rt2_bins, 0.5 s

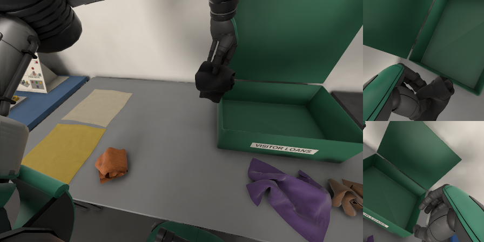R 444 -301 369, 9 1 -100, 98 16 9, 32, tips 15 23 124, 21 70 126, 4 70 125, -12 71 122, -27 73 109. L 550 59 264, -35 17 -92, -86 32 39, 9, tips 13 -35 124, 21 -58 125, 4 -58 125, -13 -53 122, -27 -54 109. Base. Head 19 40. Camera 141 27 478, 62 25 -74, 32 -95 -5

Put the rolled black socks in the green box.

0 128 128 128 128 128 128 172 128 128 128 128 128 128 128 128 128 128 128 128 128 128 128 153 52 118 120 119 174 255 128 128 128 128 128 128 128 128 128 128 128 128 128 128 128 128 128 128 128 128
